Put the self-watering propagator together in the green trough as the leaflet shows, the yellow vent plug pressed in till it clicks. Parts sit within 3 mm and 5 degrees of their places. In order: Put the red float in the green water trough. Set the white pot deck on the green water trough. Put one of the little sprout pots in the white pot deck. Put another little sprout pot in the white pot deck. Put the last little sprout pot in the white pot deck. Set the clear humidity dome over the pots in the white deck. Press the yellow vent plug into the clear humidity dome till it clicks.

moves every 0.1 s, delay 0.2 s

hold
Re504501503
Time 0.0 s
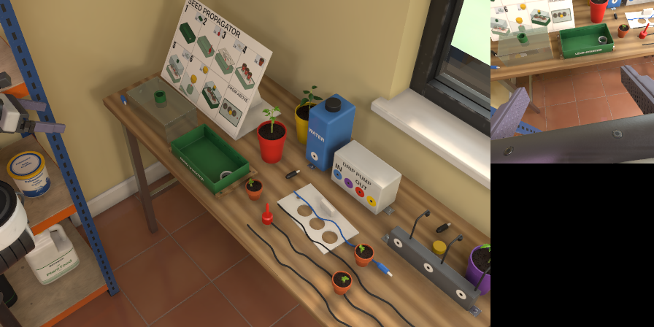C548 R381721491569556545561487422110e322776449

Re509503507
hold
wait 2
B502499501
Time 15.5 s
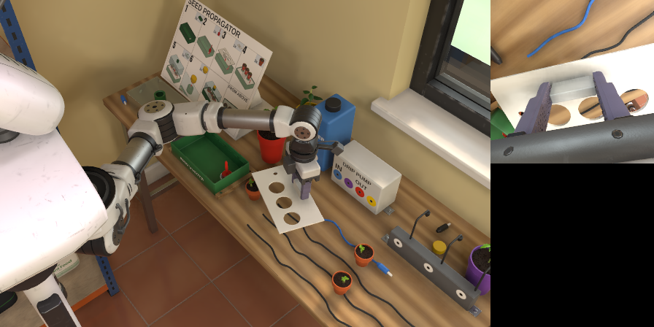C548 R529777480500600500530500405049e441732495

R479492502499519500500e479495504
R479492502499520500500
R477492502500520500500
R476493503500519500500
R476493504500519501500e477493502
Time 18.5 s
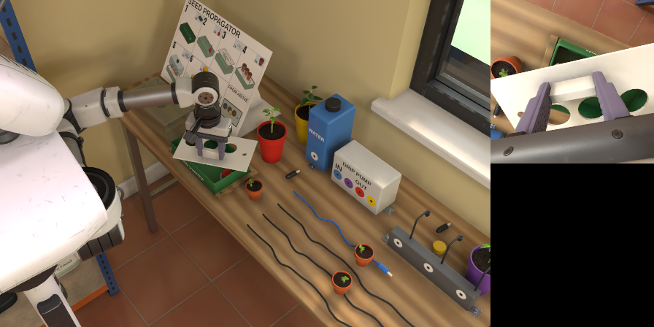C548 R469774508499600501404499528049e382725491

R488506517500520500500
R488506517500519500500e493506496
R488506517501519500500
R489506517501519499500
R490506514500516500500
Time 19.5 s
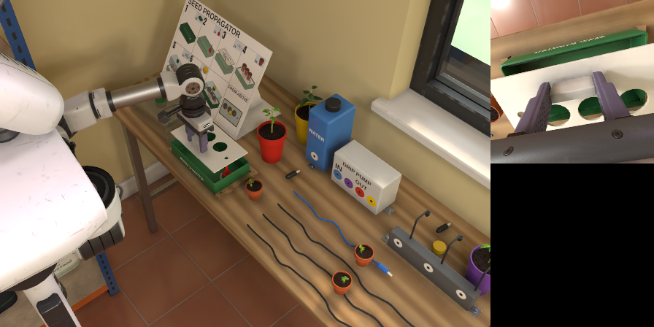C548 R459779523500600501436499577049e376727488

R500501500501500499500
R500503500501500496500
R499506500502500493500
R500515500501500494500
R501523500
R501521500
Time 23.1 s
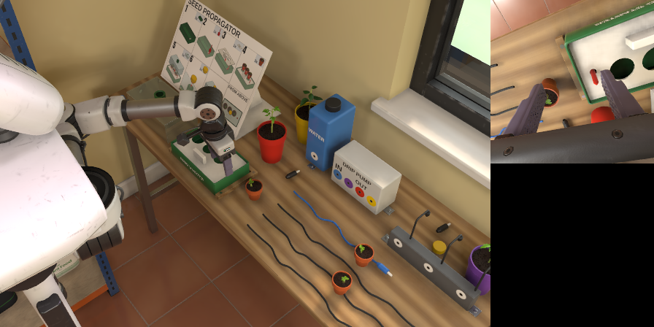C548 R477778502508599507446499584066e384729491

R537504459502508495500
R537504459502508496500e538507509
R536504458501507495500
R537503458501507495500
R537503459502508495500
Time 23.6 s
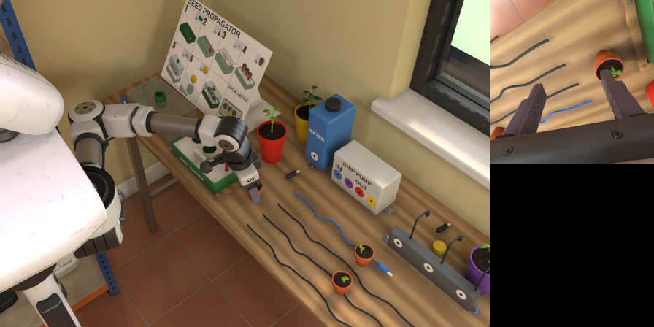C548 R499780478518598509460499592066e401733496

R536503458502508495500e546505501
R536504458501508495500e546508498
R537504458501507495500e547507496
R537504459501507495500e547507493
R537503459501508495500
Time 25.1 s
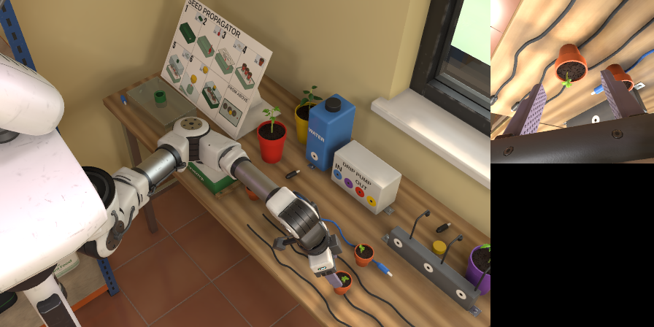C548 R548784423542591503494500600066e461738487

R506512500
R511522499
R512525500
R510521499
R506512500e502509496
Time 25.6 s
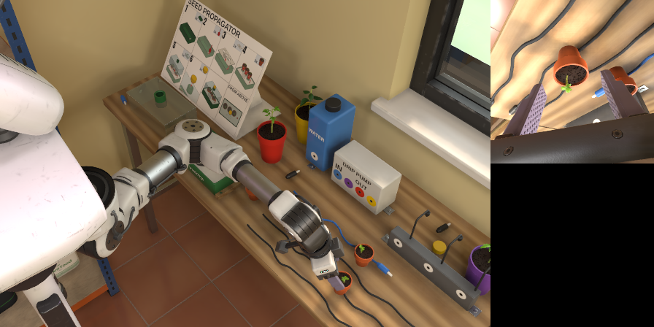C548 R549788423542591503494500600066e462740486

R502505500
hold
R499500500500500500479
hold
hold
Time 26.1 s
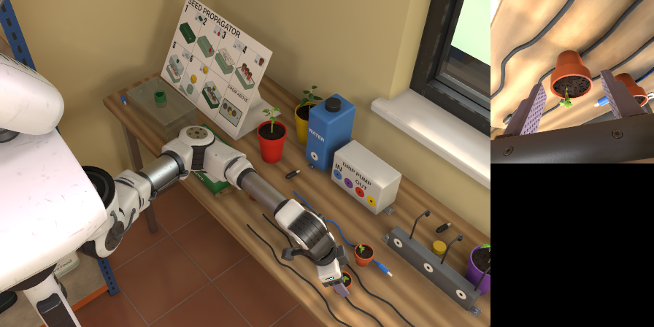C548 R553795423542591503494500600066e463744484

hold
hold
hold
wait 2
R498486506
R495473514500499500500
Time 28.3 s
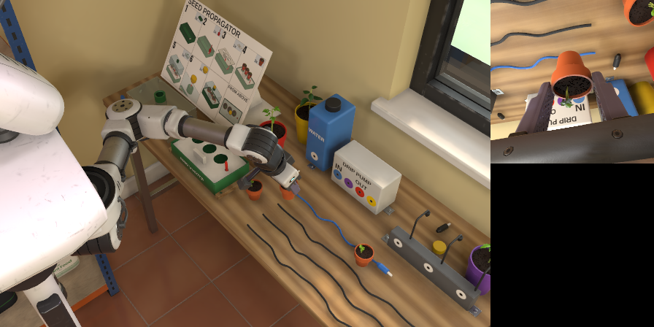C548 R520772481531591529430501572047e419733498

R460496541500482501500e465500495
R459498540500483501500
R458499539500482500500
R456500537500482500500
R455500535501482500500e467503489
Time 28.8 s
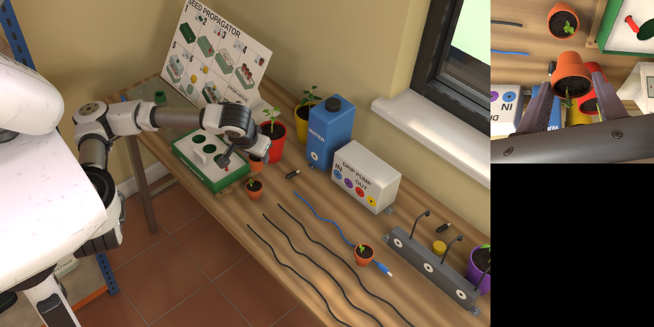C548 R499769504520591537411501546047e400733496

R454502534501483500500e470504488
R454503533500483500500e470504487
R453504531500483500500e471502486
R454504529500484500500e474502486
R461504524500486501500e480501489
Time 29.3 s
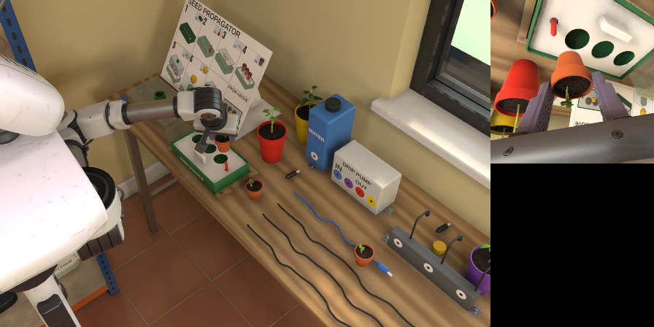C548 R478770521509591542402501518047e382734490

R470503518500490501500e487501492
R483502510500494500500
R494501503500498500500
hold
hold
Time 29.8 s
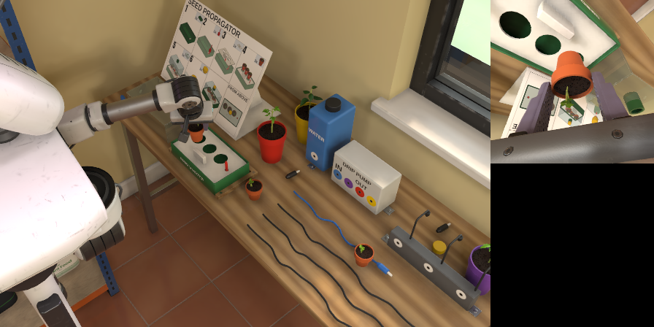C548 R457772533498591542400501494047e373735484

R501504516
R500510531
R500523531
R501534521
R501535510e504518498
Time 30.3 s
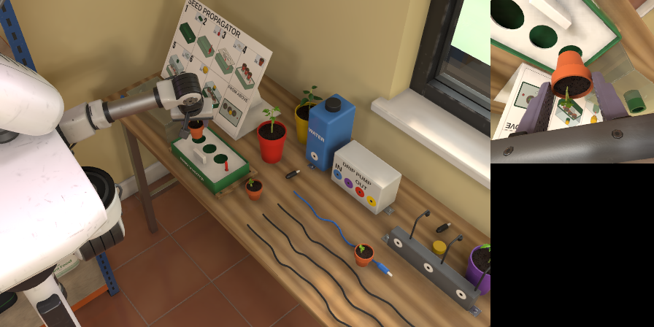C548 R457774540498591542400501494047e374735485

R500530503e502517497
R500523500e501513497
R500518500e501509498
R500510500e501505499
hold
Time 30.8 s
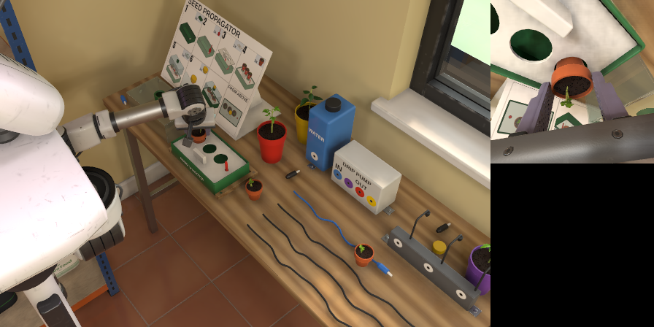C548 R457789545498591542400500494047e376742485

hold
R500500500500500500510
hold
hold
hold
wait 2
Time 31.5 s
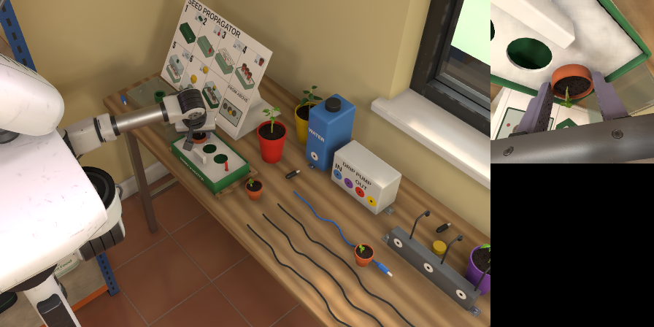C548 R457792545498591542400501494051e376744484

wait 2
R502483498
R505468495
R517465484
R527473473499499501509e518490512
R527484472496494501500
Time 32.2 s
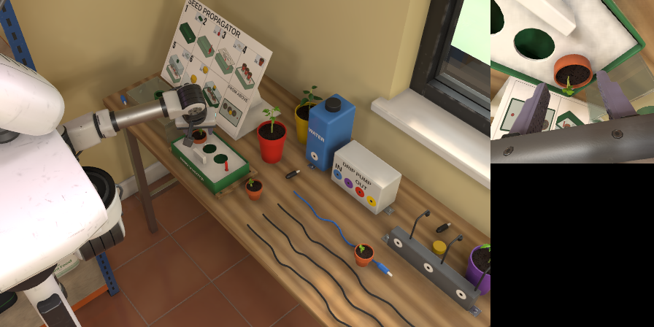C548 R458785545498591542400501494057e376740485

R521493477493488500500e525491513
R518499479491484499500e521482512
R520500476491483498500e521474512
R526501471491482497500e526474512
R532502466491482497500e530483511
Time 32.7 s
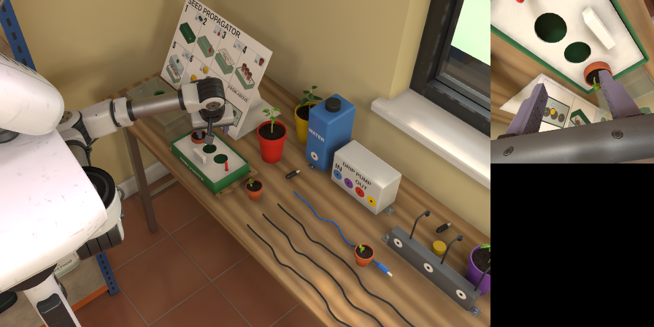C548 R470778532493594534402500479066e387734492

R536503462491483496500e533484510
R538504460491483496500e534493508
R540503459491483495500
R541503459492483494500
R540505460493483494500
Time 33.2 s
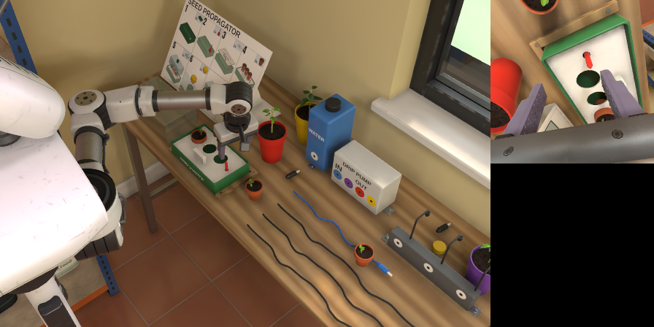C548 R487779514491598516414500449066e403725497

R540504461493483494500
R540504461493483493500
R541503460493483492500e528518498
R541503460494483492500e527517497
R541503461495483492500e528514496
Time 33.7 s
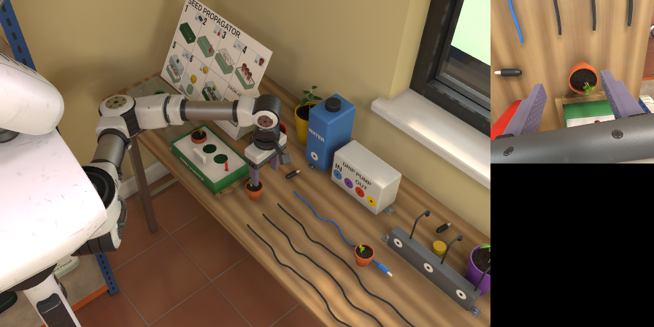C548 R509781493499600501433500425066e419731498

R542503462495482492500e527513495
R542503462496482491500e529514493
R541503462496483491500e529514492
R541503462497483491500
R542503462497483491500
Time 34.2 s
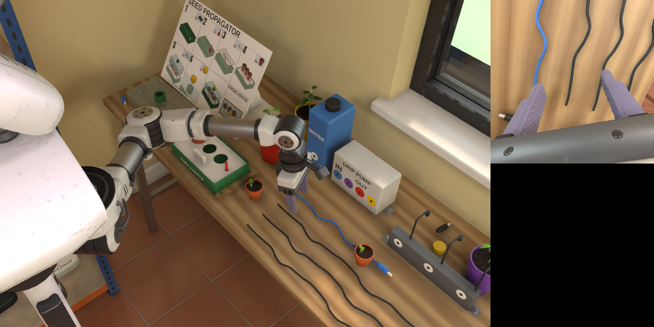C548 R531782472515599493460500408066e434739496

R542502462498483490500
R541503464499483490500
R539503465500483491500
R533502471500486492500e528509485
R526501478500489493500
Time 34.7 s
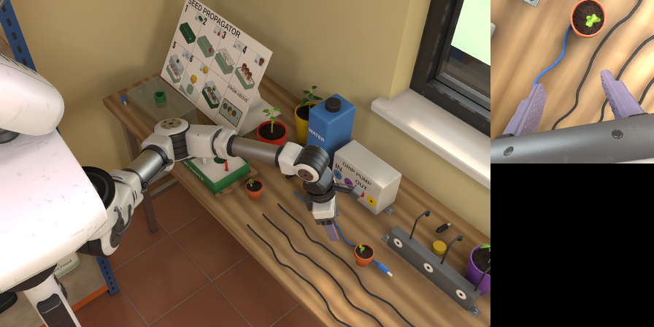C548 R553784452533594497490500401066e451743490

R514501488500494496500
hold
R500500500
hold
R501502500500500500500
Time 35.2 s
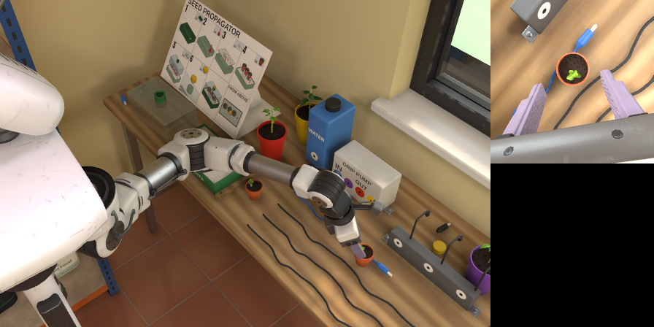C548 R564784442542591503506500400066e461746485

R506511500
R511521500
R513525500
R511521500
R506512500
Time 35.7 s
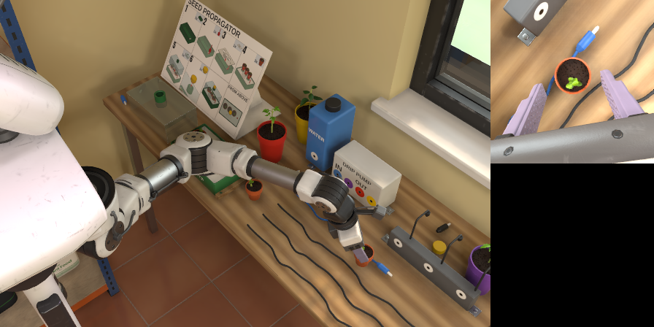C548 R567790442542591503506500400066e463747483

R502504500
hold
R499500500500500500479
hold
R500500500
hold
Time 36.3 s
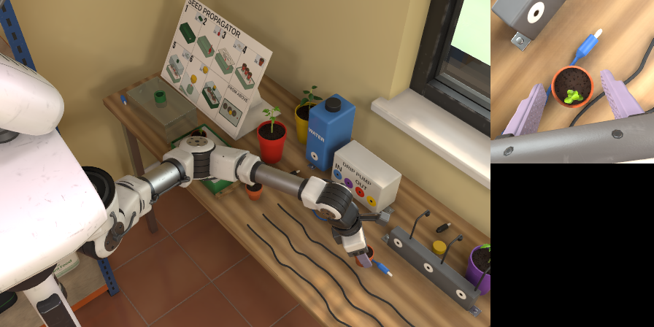C548 R569795442542591503506500400066e464750482

hold
hold
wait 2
R495485504
R489473510500499500500
R482472517500493500500
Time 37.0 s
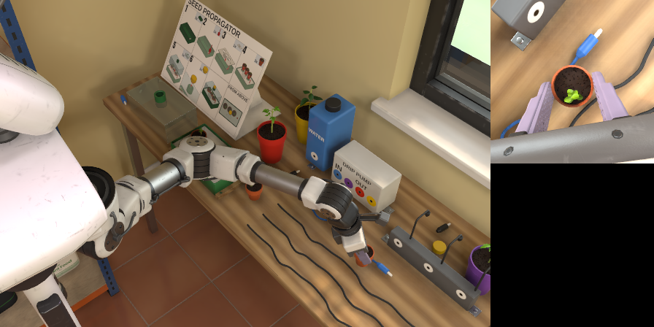C548 R569794442542591503506500400047e464750482

R477480521500488500500
R470483528500484500500
R463484534500483500500
R459486537500483500500
R458487537500483500500
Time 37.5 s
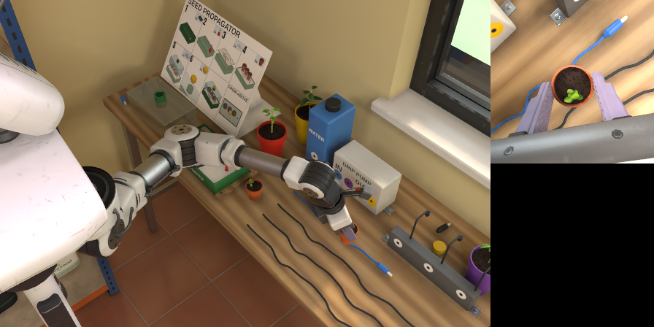C548 R557782453541591510524500403047e455745488

R458488537500482500500
R458489537500482500500e463502507
R458490538500483501500
R458491538500483501500
R457492538500482500500
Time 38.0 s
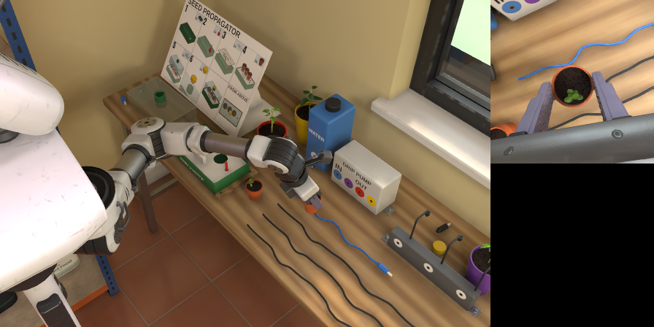C548 R535776473537590522553499415047e435745494

R457493537500482500500
R457494537501482501500
R457495537501482501500
R457496537500482500500
R457497537500483500500e461489496
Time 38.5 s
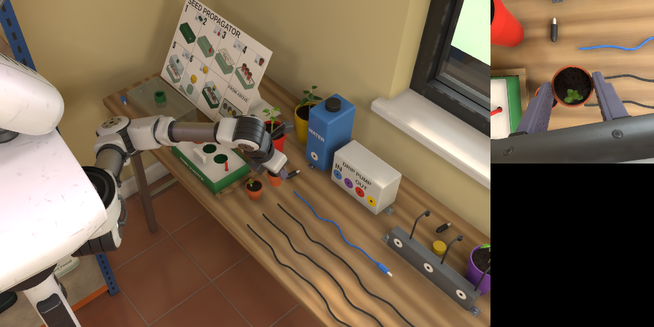C548 R514772491529590532575500434047e414745495

R457498537500483501500e461484496
R456499537500482501500
R456501537500482500500
R457501537500482500500
R457502536500482500500
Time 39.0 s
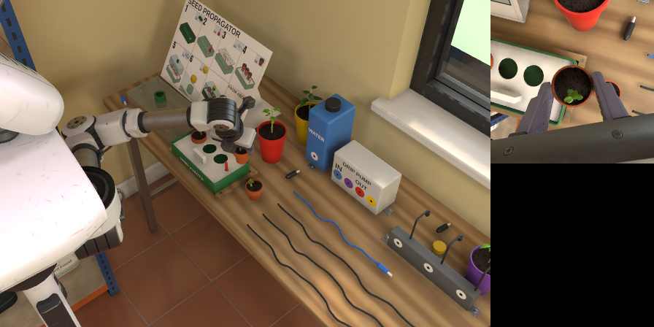C548 R489771512515590540593500464047e394741493

R458503535501483500500
R465503529501486500500
R473502522500489501500
R485501512500494501500
hold
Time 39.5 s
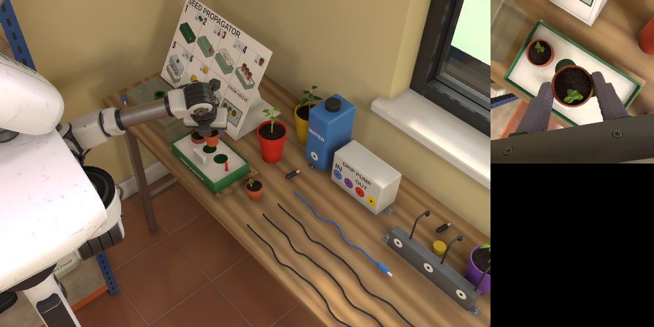C548 R469772528505590543600499490047e380742487

hold
R501500500
R501502501
R501510507500500499500
R502521511499500498500
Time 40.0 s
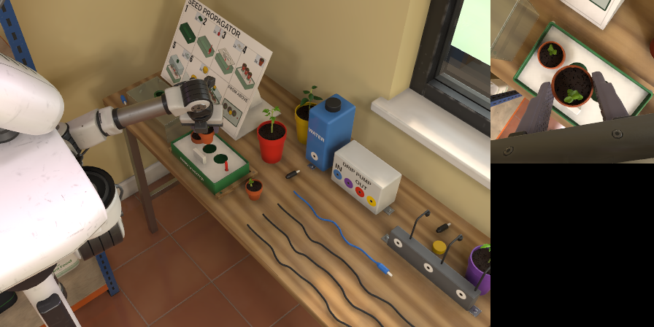C548 R465772532502590543600500496047e379742487

R501530509
R501533503
R501528500
R500521500
R500517500
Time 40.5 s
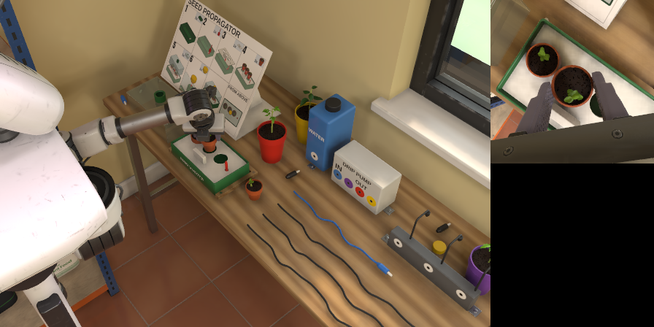C548 R466785535503591542600499496047e379747485

R500514500
R501508500
hold
hold
R500501500500500500510
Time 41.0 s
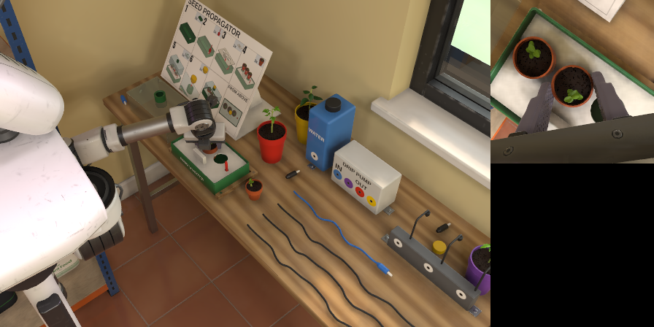C548 R466792535503590543600499496047e379751483

hold
R500500500
hold
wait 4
R500486500
R501471499
